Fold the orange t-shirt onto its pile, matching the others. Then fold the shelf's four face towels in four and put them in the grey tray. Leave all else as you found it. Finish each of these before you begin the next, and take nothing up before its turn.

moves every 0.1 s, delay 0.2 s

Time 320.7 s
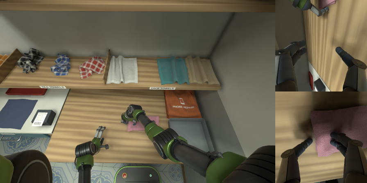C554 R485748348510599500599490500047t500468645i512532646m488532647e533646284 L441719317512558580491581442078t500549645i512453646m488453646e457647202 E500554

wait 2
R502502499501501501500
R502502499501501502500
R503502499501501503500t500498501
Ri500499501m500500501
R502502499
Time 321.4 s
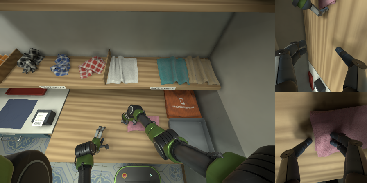C554 R485749347509600500600491499048t500467645i512532646m488532646e535646283 L441719316512558580491581442078t500549645i512453646m488453646e458647202 E500554

Rt500499501
hold
Ri500501500
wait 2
R502503499t500506500i500495500m500495500
R504502499499500500500
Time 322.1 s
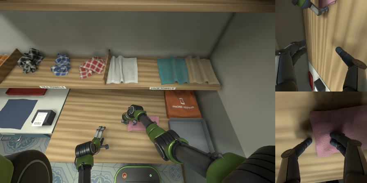C554 R486748347508600501600492499047t500467646i512531647m488531647e535647283 L441719317512558580491581442078t500549645i512453646m488453646e457647202 E500554

R506502499i500495500m500495500
R506502499499500499500t500506500i500494500m500495500
R506502498t500506499i500495500m500495500
R506502498500500498500t500506499i500495500m500495500
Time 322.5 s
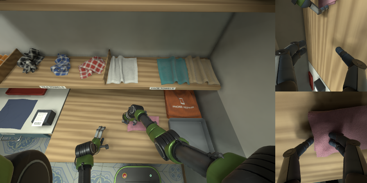C554 R487748348508600500600492499037t500472646i512526647m488526646e535647283 L441719317512558580491581442078t500549645i512453646m488453646e458647202 E500554

R506502498500500498500t500506500i500495500m500495500
R505502498500500497500t500505500i500495500m500496500
R505501498t500505500i500495500m500496500
R505502498500500497500t500505500m500496501
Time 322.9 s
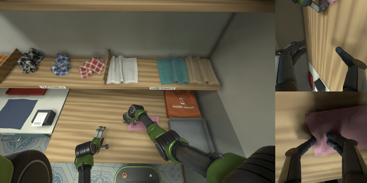C554 R488749347510599500599490499024t500479646i512520646m488521646e535647282 L441719316512558580491581442078t500549645i512453646m488453646e457647202 E500554

R505502498500500497500t500505500i500496500
R505502498500500496500t500505500i500496501m500496501
R505502498500500496500t500505500i500496500m500496500
R505502498500500495500t500505500i500496500m500495500
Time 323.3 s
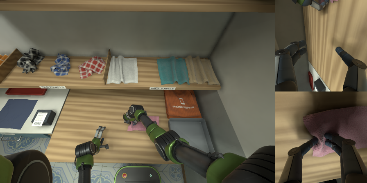C554 R489749347514599500599486499015t500484646i512516646m488516646e535647282 L441719316512558580491581442078t500549645i512453646m488453646e458647202 E500554

Rt500506500i500495500m500495500
Rt500506499m500495500
R503502498t500501499i500494500m500495500
Ri500493499m500494499
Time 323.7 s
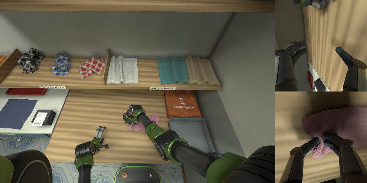C554 R490748347518598500598482499010t500487646i512514647m488513647e535647283 L441719316512558580491581442078t500549645i512453646m488453646e458647202 E500554

Ri500498499m500493499
Rm500493499
R501502498t500509497i500493497m500494497
Rt500521490i500483493m500484492
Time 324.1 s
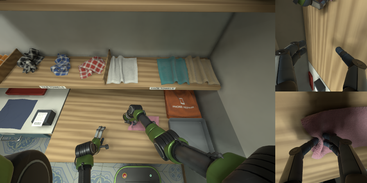C554 R490748347518598500598482499010t500485646i512513647m488511648e534647283 L441719316512558580491581442078t500549645i512453646m488453646e457647202 E500554

R501501499t500532481i500474487m500475486
Rt500533478i500472485m500472484
Rt500531480m500473485
hold
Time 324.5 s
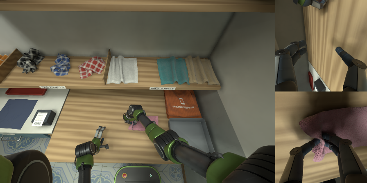C554 R490748347518598500598482499004t500490644i512510646m488510647e534647282 L441719316512558580491581442078t500549645i512453646m488453646e457647202 E500554

Rt500527483
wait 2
R501496498500498498500
R502490498500497497500
R503482498500496494500
R504474498500495492500
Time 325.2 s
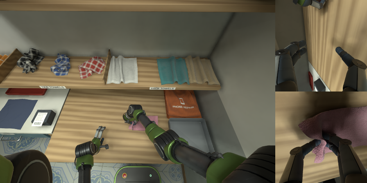C554 R490747347520598500598480500001t500492642i512510646m488510646e534647282 L441719316512558580491581442078t500549645i512453646m488453646e457647202 E500554

R505466498501492489500
R507461498501490487500
R510460498503487486500
R512461497504484487500
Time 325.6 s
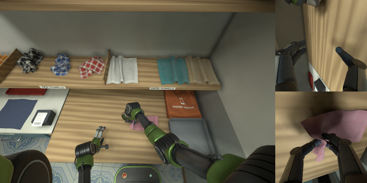C554 R492740347528596502596472506000t500492642i512510646m488510646e535648279 L441719316512558580491581442078t500549645i512453646m488453646e458647202 E500554

R515463497504481487500
R516466497504481489500
R513476497503486491500
hold
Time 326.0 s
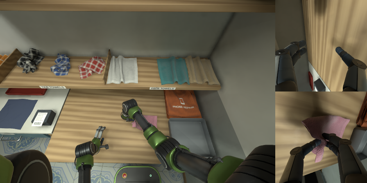C554 R496727347540591512588458521000t500493642i512510646m488510646e536650274 L441719316512558580491581442078t500549645i512453646m488453646e458647202 E500554

hold
hold
hold
R507489499502493497500
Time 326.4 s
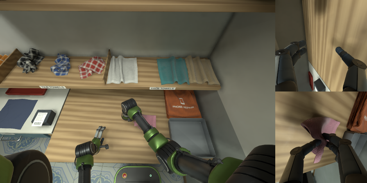C554 R498723346544588518583452528000t500493641i512510646m488509646e537651272 L441719316512558580491581442078t500549645i512453646m488453646e457647202 E500554

R514478499503487494500
R521471498505482491500
R524470497505481489500
R526471496505480488500
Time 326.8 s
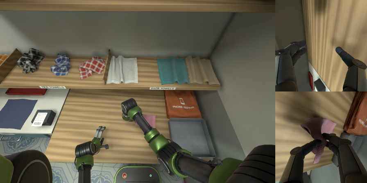C554 R502718346546585525578448535000t500494641i512510646m488509646e539653268 L441719316513558580491581442078t500549645i512453646m488453646e458647202 E500554

R526472496505480488500
R527472496506479490500t500525485
R527472496507479491500
R529473496507479493500
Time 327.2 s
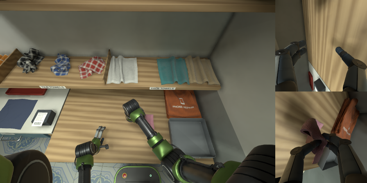C554 R509710346549578538563438546000t500494641i512510646m488509646e542655264 L441719316512558580491581442078t500549645i512453646m488453646e457647202 E500554

R530474496508478494500
R531474496508478495500
R531474496508478495500
R532474496508478495500
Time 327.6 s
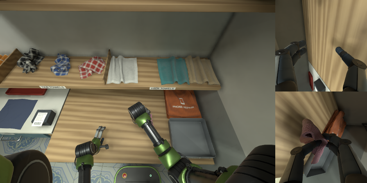C554 R519700346542570558544429554000t500494641i512510646m488509646e551657252 L441719316513558580491581442078t500549645i512453646m488453646e458647202 E500554

R533475496508478495500
R534476496508478495500
R535477496508479495500
R532480496508481495500
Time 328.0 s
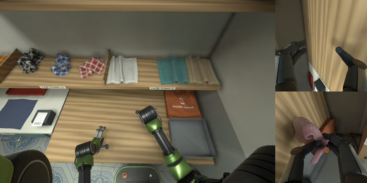C554 R527693345531564570529423557000t500495641i512510646m488509646e557658244 L441719316513558580491581442078t500549645i512453646m488453646e457647202 E500554

R529482497507483496500
R523486497506486497500
R517490498504490497500
R510494499503494498500
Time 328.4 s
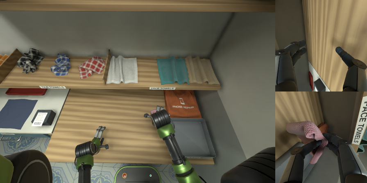C554 R538686345516556581513417555000t500495641i512510646m488509646e562657230 L441719316512558580491581442078t500549645i512453646m488453646e457647202 E500554

hold
hold
hold
hold
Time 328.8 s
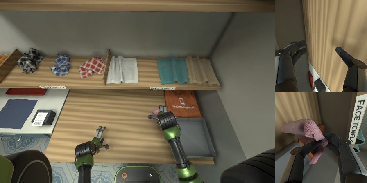C554 R540684345513554583509416553000t500495641i512510646m488509646e562656228 L441719317512558580491581442078t500549645i512453646m488453646e457647202 E500554

hold
hold
hold
R500500499500499500500 B494506500
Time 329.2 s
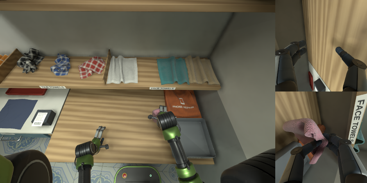C554 R540684345513554583509416553000t500495641i512510646m488509646e562656227 L441719316512558580491581442078t500549645i512453646m488453646e457647202 E500554

B483516500
B473526500
L495499494 B470530500
B474527500
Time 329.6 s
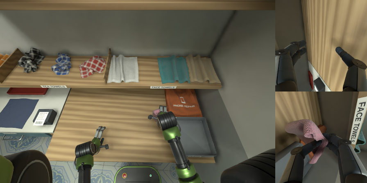C555 R534682342513554583509416554000t500495641i512510646m488509646e553653223 L434716315513559580490581442078t500549645i512453646m488453646e449644199 E500554

B484516500
hold
hold
hold
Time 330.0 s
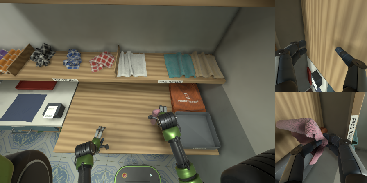C554 R538689346513553584508415552000t500495641i512510646m488509646e561662231 L438725319513557581492582443079t500549645i512453646m488453646e457653207 E500555

R503501502
hold
hold
hold
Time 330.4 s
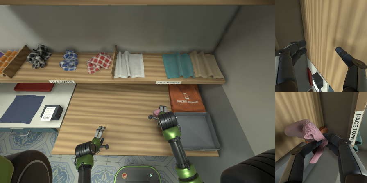C555 R537686342513554583509416553000t500495641i512510646m488509646e557657224 L437720314513559580490581442079t500549645i512453646m488453646e452648199 E500554

hold
hold
hold
hold
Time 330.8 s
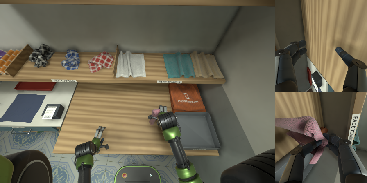C555 R538685346512554583508416553000t500495641i512510646m488509646e561657229 L439720317512558580491581442079t500549645i512453646m488453646e456648203 E500554

hold
hold
hold
hold
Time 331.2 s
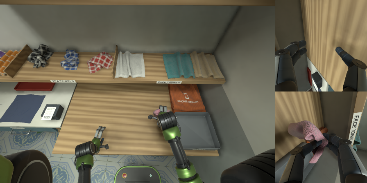C555 R537685345512554583508416553000t500495641i512510646m488509646e559657227 L438720316512558580491581442079t500549645i512453646m488453646e455648202 E500554

hold
hold
hold
hold
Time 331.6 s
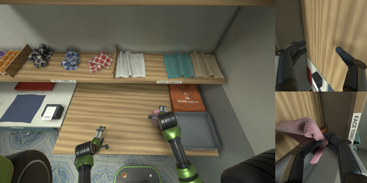C555 R538685345512554583508416553000t500495641i512510646m488509646e560657228 L438720317512558580491581442079t500549645i512453646m488453646e455648202 E500554

hold
hold
hold
hold
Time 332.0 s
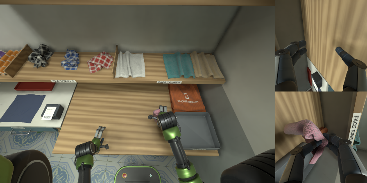C555 R538685345512554583508416553000t500495641i512510646m488509646e560657228 L438720316512558580491581442079t500549645i512453646m488453646e455648202 E500554

hold
hold
hold
hold
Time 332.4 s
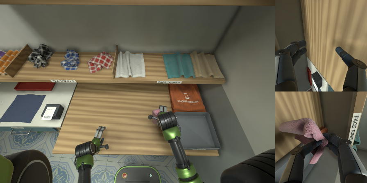C555 R538685345512554583508416553000t500495641i512510646m488509646e560657228 L438720316512558580491581442079t500549645i512453646m488453646e455648202 E500554

hold
hold
hold
hold
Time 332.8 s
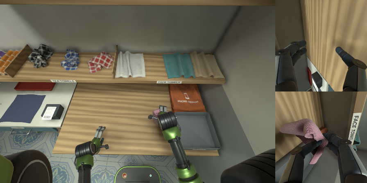C555 R538685345512554583508416553000t500495641i512510646m488509646e560657228 L438720316512558580491581442079t500549645i512453646m488453646e455648202 E500554

hold
hold
hold
hold
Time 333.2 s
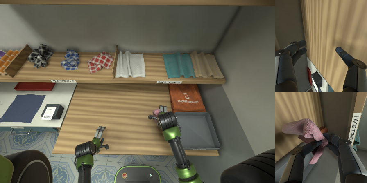C555 R538685345512554583508416553000t500495641i512510646m488509646e560657228 L438720316512558580491581442079t500549645i512453646m488453646e455648202 E500554

hold
hold
hold
hold
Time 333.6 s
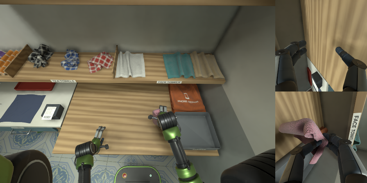C555 R538685345512554583508416553000t500495641i512510646m488509646e560657228 L438720316512558580491581442079t500549645i512453646m488453646e455648202 E500554

hold
hold
hold
hold
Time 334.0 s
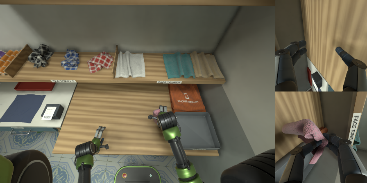C555 R538685345512554583508416553000t500495641i512510646m488509646e560657228 L438720316512558580491581442079t500549645i512453646m488453646e455648202 E500554

hold
hold
hold
hold
